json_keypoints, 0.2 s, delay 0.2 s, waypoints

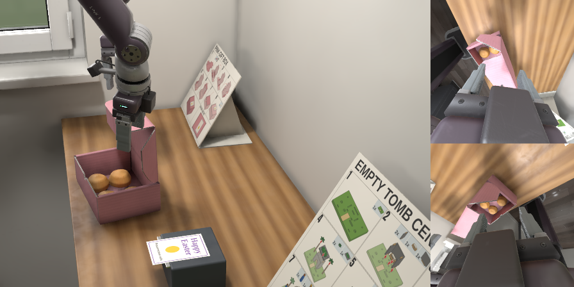R 431 -147 1089, -1 25 -97, -57 -80 -20, 73. L 476 72 1115, 2 -11 -99, 88 -46 7, 72. Base. Camera 173 -1297 1673, 32 83 -46, 93 -36 1
{"right": {"points": [432.3, -177.6, 1205.3, 457.3, -110.1, 1098.5, 404.0, -184.4, 1079.9]}, "left": {"points": [473.4, 84.5, 1234.1, 516.5, 50.3, 1118.0, 435.2, 92.8, 1111.8]}, "base": [0.0, 0.0, 0.000]}

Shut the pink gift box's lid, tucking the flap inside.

{"right": {"points": [511.7, -163.9, 1185.7, 524.2, -89.8, 1080.3, 496.5, -180.3, 1058.2]}, "left": {"points": [489.2, 167.8, 1191.7, 513.4, 98.4, 1085.2, 469.9, 182.6, 1064.6]}}
